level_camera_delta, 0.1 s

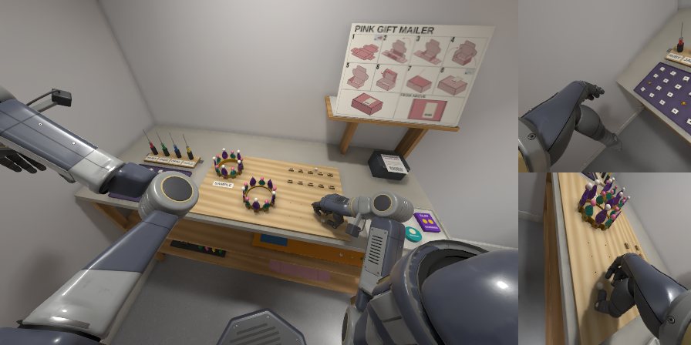R 231 564 324, -2 100 3, -65 -4 76, 14, tips 17 26 106, 17 67 108, 7 43 74, -9 40 66, -21 39 60. L -509 311 314, 0 100 -1, 89 0 -45, 96, tips 15 12 123, 21 -106 124, 4 -106 125, -13 -107 122, -28 -104 102. Base. Camera 591, 0 71 70, 100 0 0

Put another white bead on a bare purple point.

R500507501500500500497t500504500i500496500m500500499l500500500 L500500500 B500500500
